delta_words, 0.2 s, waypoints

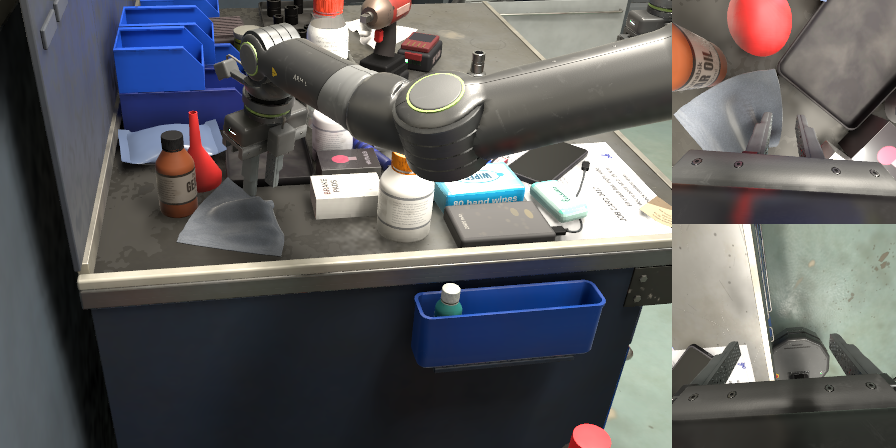R 547 504 1229, 0 100 0, 99 0 15, 110. L -94 560 961, -11 98 14, 74 -1 67, 29. Camera 1496, 1 55 84, 100 -3 0

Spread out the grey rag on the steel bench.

R right 1 tipaway 0 L left 5 down 16 away 3 cw 1 close 5
